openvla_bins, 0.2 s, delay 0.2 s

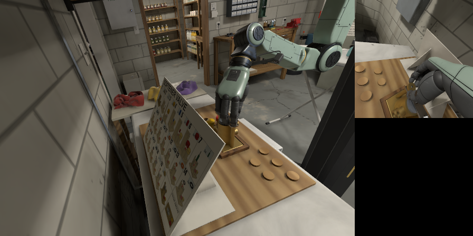R 189 1 536, 11 84 53, -62 47 -62, 21, tips 19 36 149, 31 76 151, 8 75 150, -13 48 80. Base. Camera 476, -13 -83 -55

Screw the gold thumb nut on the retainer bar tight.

128 128 128 128 128 128 5 130 150 118 126 118 124 127 118 123 128 128 125 128 128 128
